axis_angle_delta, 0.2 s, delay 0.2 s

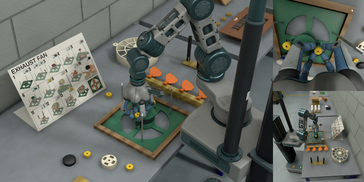R 337 237 888, 0 0 -100, 39 92 0, 31, tips 0 -26 158, 25 0 158, 0 25 158, -26 0 158. Base. Camera -609 1089 2024, 58 -52 -63, -67 -74 0

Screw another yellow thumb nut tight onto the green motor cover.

position: 0.0 0.0 0.0; rotation: 0.00 0.04 -1.00 1.3; gripper: 0.8; thumb: 0.0 0.7 -0.1; index: -0.8 0.0 -0.1; middle: 0.0 -0.8 -0.1; ring: 0.7 0.0 -0.1
base: 0.0 0.0 0.0
